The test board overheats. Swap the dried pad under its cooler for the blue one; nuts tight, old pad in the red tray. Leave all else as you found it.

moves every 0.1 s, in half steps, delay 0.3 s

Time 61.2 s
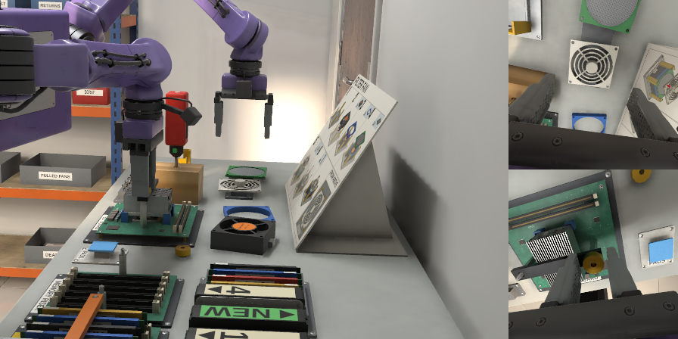C515 R455589541500600501472501404035e423530463 L496578618500600500600500499094e437483663

R499502499500652500500
R500500500500650500500
R500500500500642500500
R500500500500604500500
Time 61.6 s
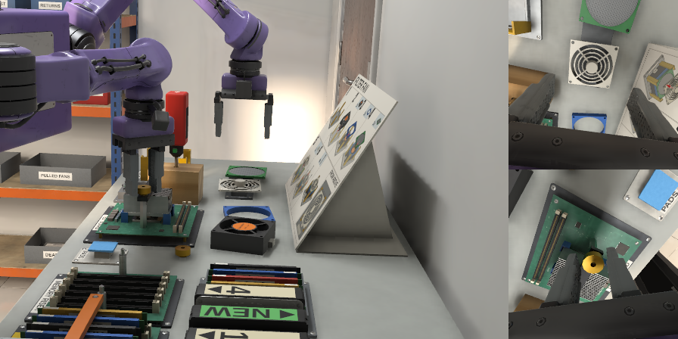C515 R455589541500600500410500457035e423536463 L496578618500600500600500499094e437484663

R500500500500556500480
R500500500500500500500
R500500500500454500500
R500500500500412500500
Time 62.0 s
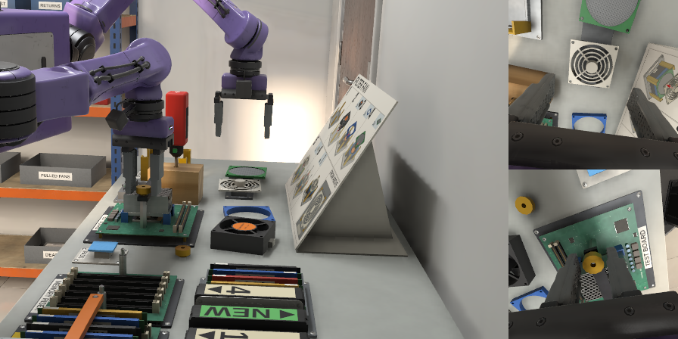C515 R455589541500600500404500527033e423540463 L496578618500600500600500499094e437484663

R500500500500380500500
R500500500500360500500
R500500500500352500500
R500500500500350500500
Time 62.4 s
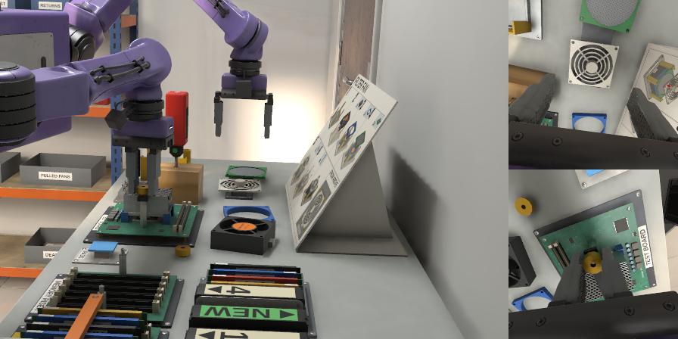C515 R455589540500600500400500502024e423537463 L496578618500600500600500499094e437484663

R500500500500350500500
R500500500500350500500e499472499
R500500500501348499500
R500500500501348499500
